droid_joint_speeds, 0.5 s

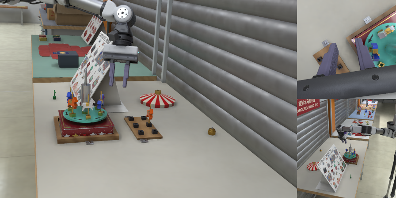R joints -49 105 104 86 49 73 -97, 776 -15 190, -15 -39 -91, -94 34 0, 32. Torso joints 678. Base. Camera 530 -1096 509, 29 90 -31, 96 -29 7

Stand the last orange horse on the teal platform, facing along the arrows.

[0.30, -0.28, 0.12, -0.93, 0.00, 0.09, 0.12, 0.71, 0.000, 0.000, 0.000, 0.000]
